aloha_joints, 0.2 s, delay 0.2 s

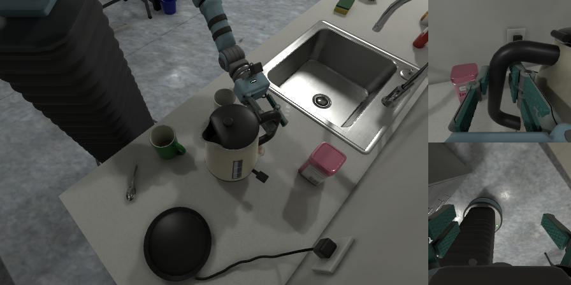R joints 69 0 46 0 -115 0, 553 -209 217, 0 0 -100, 0 -100 0, 120. L joints -33 72 65 -94 -30 3, 371 721 186, 88 46 -13, 47 -88 0, 29. Torso joints 490. Camera 681 564 658, -47 0 -88, 0 100 0
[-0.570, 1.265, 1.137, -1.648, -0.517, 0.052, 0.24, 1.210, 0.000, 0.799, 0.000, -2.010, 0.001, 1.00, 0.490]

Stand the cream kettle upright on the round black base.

[-0.413, 1.197, 1.312, -1.207, -0.443, -0.486, 0.00, 1.199, 0.005, 0.827, 0.004, -2.024, -0.002, 1.00, 0.490]
